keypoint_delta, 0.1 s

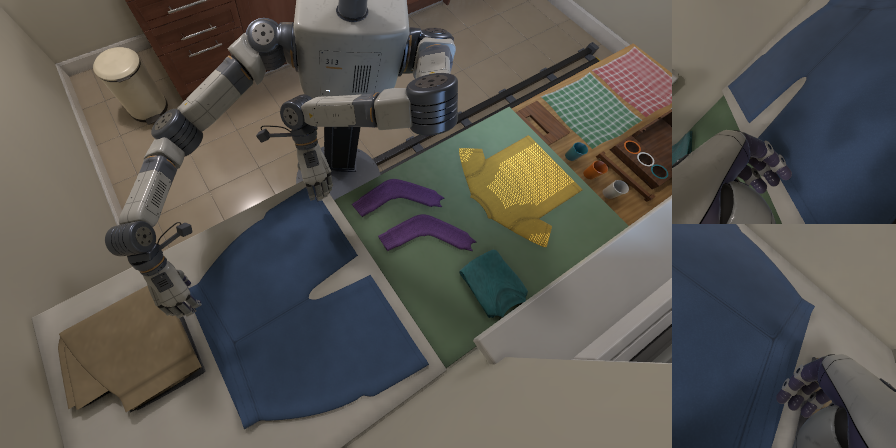R -359 846 137, 0 100 0, 49 0 -87, 47, tips 15 16 124, 21 77 125, 4 79 126, -12 78 122, -28 80 109. L -52 812 439, 0 100 0, -34 0 94, 46, tips 15 -17 124, 21 -77 125, 4 -79 125, -13 -78 121, -27 -80 109. Base. Camera 914, 3 93 37, 100 -3 0

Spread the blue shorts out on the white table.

R500513500502501496499501505t500500500i500500500m500498500r500500500l500500500 L494528509497500494504500507t500500500i501501500m500502500r500500500l500501500 B500500500
